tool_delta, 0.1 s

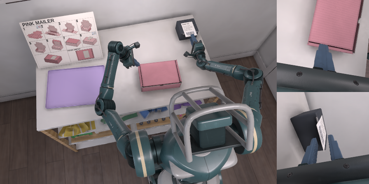R 322 1149 891, -18 9 98, -3 -100 9, 25. L -26 1085 662, 49 87 6, 12 0 -99, 0. Base. Camera 2032, -2 91 41, 100 2 0

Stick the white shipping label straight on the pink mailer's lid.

R501501518499500500500 L500500500500500500500 B500500500
